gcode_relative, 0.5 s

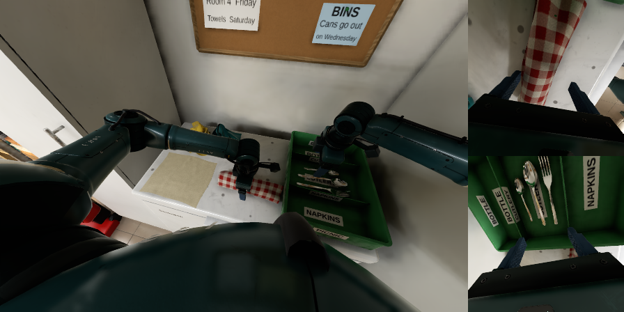R 518 -141 157, 21 -1 -98, -98 -2 -21, 83. L 420 78 54, 13 0 -99, -99 -3 -13, 96. Base. Camera 103 24 581, 62 20 -75, 31 -95 0

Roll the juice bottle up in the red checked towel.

T2 G91 G1 X-2.5 Y-0.2 Z-5.4 A0.4 B-15.1 C0.0 S92.9
